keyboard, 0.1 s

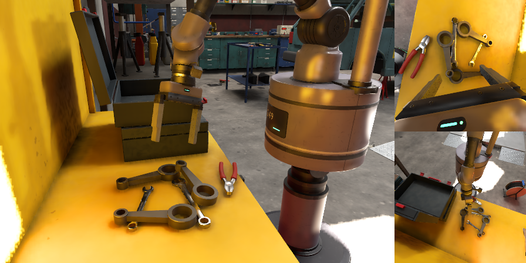R -60 283 688, -14 94 -31, -76 -30 -57, 110. Camera 410, 0 36 93, 100 0 0

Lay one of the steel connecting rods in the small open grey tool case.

> d11 f5 s2 k1 e1 l4
